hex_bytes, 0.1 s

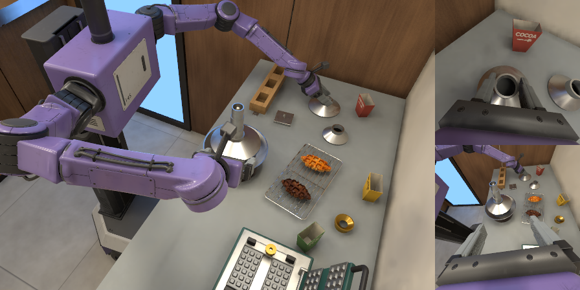R 29 585 470, 27 61 74, 95 -4 -31, 94. L 460 906 1055, 75 66 -5, -7 0 -100, 50. Base. Camera 956, 0 75 66, 100 0 0

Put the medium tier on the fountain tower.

8008008008008008000008267FF7DE7EC800817937800800800
